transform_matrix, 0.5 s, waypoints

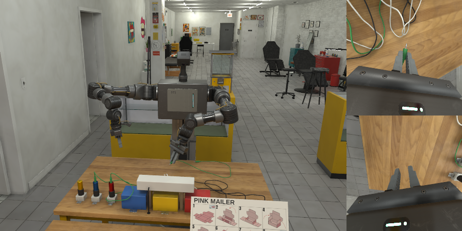R 419 -387 203, -5 14 -99, 94 35 0, 22. L 479 -38 131, 20 -39 -90, -52 -82 24, 10. Base. Camera 2124 99 943, -95 -8 -30, -8 100 0
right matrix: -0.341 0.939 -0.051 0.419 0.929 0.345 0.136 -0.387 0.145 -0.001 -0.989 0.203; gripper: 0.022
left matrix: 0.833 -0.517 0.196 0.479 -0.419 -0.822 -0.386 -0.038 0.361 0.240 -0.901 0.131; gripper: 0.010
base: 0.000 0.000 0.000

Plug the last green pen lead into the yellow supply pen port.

right matrix: -0.341 0.939 -0.051 0.419 0.929 0.345 0.136 -0.387 0.146 -0.001 -0.989 0.203
left matrix: 0.928 -0.036 0.371 0.607 0.094 -0.940 -0.327 -0.091 0.361 0.338 -0.869 0.107; gripper: 0.000
